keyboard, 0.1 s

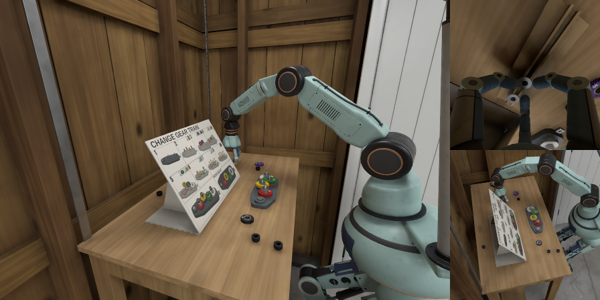R 27 378 1020, 0 100 0, 98 0 -20, 30, tips 0 -23 132, 20 11 132, -20 11 132. Base. Camera 404, -1 29 96, 100 2 0

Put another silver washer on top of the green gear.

> a1 f5 x1
